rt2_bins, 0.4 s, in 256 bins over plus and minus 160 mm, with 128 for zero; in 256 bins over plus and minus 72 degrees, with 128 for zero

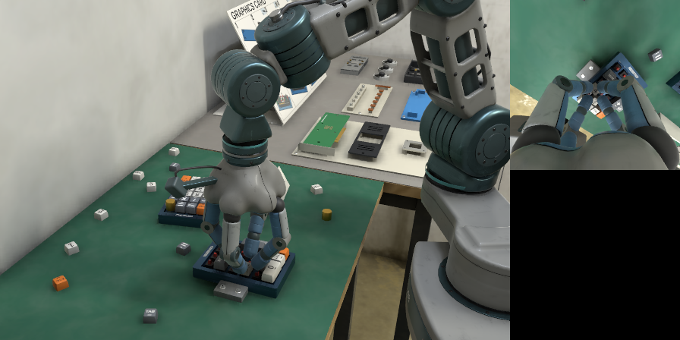R 420 -19 50, -1 0 -100, -35 -94 0, 19, tips 0 -18 156, 18 0 157, 0 19 157, -19 0 157. Base. Camera 405 638 530, 0 -89 -46, -100 -1 1

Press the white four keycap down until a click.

0 112 134 134 133 142 128 202 128 120 129 136 128 129 128 135 129 122 128 129 128 128 128
